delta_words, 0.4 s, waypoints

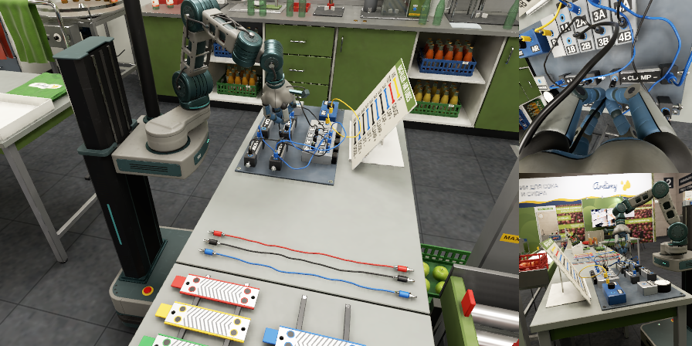R 72 586 1139, 15 93 33, -92 26 -30, 5, tips 0 -12 158, 13 0 157, 0 12 158, -12 0 158. Base. Camera 1584, 0 59 81, 100 1 0

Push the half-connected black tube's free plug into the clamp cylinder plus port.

R right 1 down 3 close 2t500501499i499500500m500499500r501500500 B500500500
